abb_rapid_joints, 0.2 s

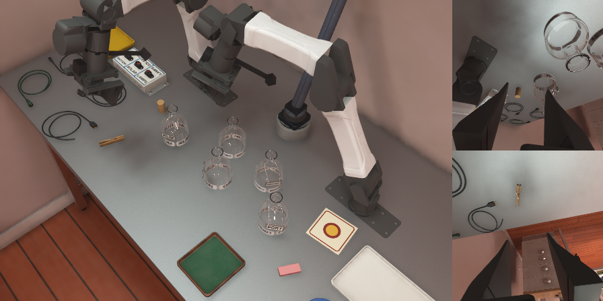R joints 1 8 79 72 90 1, 402 -296 992, 34 0 -94, 0 100 0, 60. L joints 78 30 59 71 96 14, 154 -128 952, 17 -31 -94, 89 45 1, 60. Camera 729 522 1819, -41 -46 -79, -74 67 0
T_ROB_R: MoveAbsJ [0.6,8.2,79.4,72.5,90.0,0.9], vmax, fine, tool0;
T_ROB_R: g_MoveTo 59.9;
T_ROB_L: MoveAbsJ [78.4,30.1,59.2,71.2,95.8,14.1], vmax, fine, tool0;
T_ROB_L: g_MoveTo 59.9;

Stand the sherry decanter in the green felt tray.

T_ROB_L: MoveAbsJ [78.4,29.6,59.7,71.0,95.8,14.0], vmax, fine, tool0;
